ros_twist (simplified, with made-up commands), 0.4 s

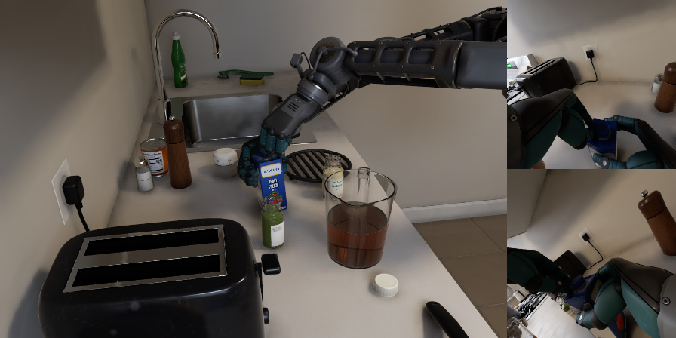R 744 115 89, -14 95 -28, 99 16 3, 46, tips 20 13 124, 21 75 125, 4 75 126, -12 73 122. L 737 127 137, 21 -24 -95, -75 -66 0, 0, tips 10 -47 119, 17 -51 122, 7 -45 62, -10 -43 56. Camera 841 946 525, -7 -89 -45, -99 10 -5

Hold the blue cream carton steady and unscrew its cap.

right_twist: {linear: {x: 0.000, y: 0.001, z: 0.000}, angular: {x: 0.00, y: 0.00, z: 0.00}}
right_gripper: {position: 0.032}
right_thumb: {thumb_x: -0.002, thumb_y: -0.001, thumb_z: -0.002}
right_index: {index_x: 0.000, index_y: 0.000, index_z: 0.000}
right_middle: {middle_x: -0.001, middle_y: -0.002, middle_z: -0.002}
right_ring: {ring_x: 0.000, ring_y: 0.000, ring_z: 0.000}
left_twist: {linear: {x: 0.005, y: -0.016, z: -0.004}, angular: {x: 0.00, y: 0.00, z: 0.00}}
left_gripper: {position: 0.035}
left_thumb: {thumb_x: -0.009, thumb_y: 0.129, thumb_z: 0.035}
left_index: {index_x: -0.016, index_y: -0.133, index_z: 0.042}
left_middle: {middle_x: 0.000, middle_y: 0.005, middle_z: 0.022}
left_ring: {ring_x: 0.000, ring_y: 0.006, ring_z: 0.024}
